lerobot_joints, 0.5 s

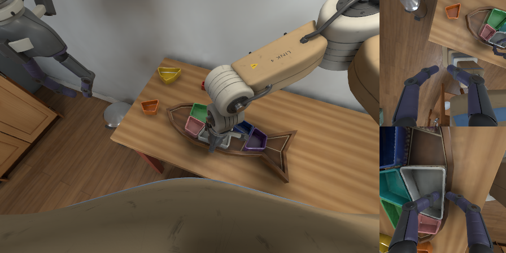R joints 92 -2 -117 110 -69 -12 41, 288 -90 915, 10 -4 -99, -93 35 -11, 12, tips 0 -15 146, 0 14 146. L joints 146 34 -115 127 -69 41 -89, 291 236 1194, 0 0 -100, 0 -100 0, 16, tips 0 17 146, 0 -16 147. Torso joints 600. Base. Head 0 63. Camera 80 1 1449, 45 0 -89, 0 -100 0
{"right_j1.pos": 92.0, "right_j2.pos": -1.8, "right_j3.pos": -116.6, "right_j4.pos": 109.9, "right_j5.pos": -68.6, "right_j6.pos": -11.9, "right_j7.pos": 40.7, "right_grip.pos": 10, "right_thumb_x.pos": 0.0, "right_thumb_y.pos": -14.7, "right_thumb_z.pos": 145.7, "right_index_x.pos": 0.0, "right_index_y.pos": 14.1, "right_index_z.pos": 146.4, "left_j1.pos": 146.3, "left_j2.pos": 33.8, "left_j3.pos": -115.1, "left_j4.pos": 127.0, "left_j5.pos": -68.9, "left_j6.pos": 41.1, "left_j7.pos": -89.3, "left_grip.pos": 13, "left_thumb_x.pos": 0.0, "left_thumb_y.pos": 17.0, "left_thumb_z.pos": 146.1, "left_index_x.pos": 0.0, "left_index_y.pos": -15.6, "left_index_z.pos": 146.8, "t1.pos": 599.8, "forward.pos": 0.0, "left.pos": 0.0, "turn_left.pos": 0.0, "pan.pos": -0.1, "tilt.pos": 62.9}

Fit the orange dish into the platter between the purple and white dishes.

{"right_j1.pos": 96.4, "right_j2.pos": 0.3, "right_j3.pos": -112.3, "right_j4.pos": 113.4, "right_j5.pos": -70.6, "right_j6.pos": -6.8, "right_j7.pos": 41.9, "right_grip.pos": 13, "right_thumb_x.pos": 0.0, "right_thumb_y.pos": -16.5, "right_thumb_z.pos": 145.7, "right_index_x.pos": 0.0, "right_index_y.pos": 16.2, "right_index_z.pos": 146.5, "left_j1.pos": 138.2, "left_j2.pos": 31.2, "left_j3.pos": -118.1, "left_j4.pos": 122.3, "left_j5.pos": -67.0, "left_j6.pos": 32.9, "left_j7.pos": -87.9, "left_grip.pos": 13, "left_thumb_x.pos": 0.0, "left_thumb_y.pos": 17.0, "left_thumb_z.pos": 146.2, "left_index_x.pos": 0.0, "left_index_y.pos": -15.9, "left_index_z.pos": 146.9, "t1.pos": 599.8, "forward.pos": 0.2, "left.pos": -0.1, "turn_left.pos": 0.0, "pan.pos": -0.1, "tilt.pos": 62.8}
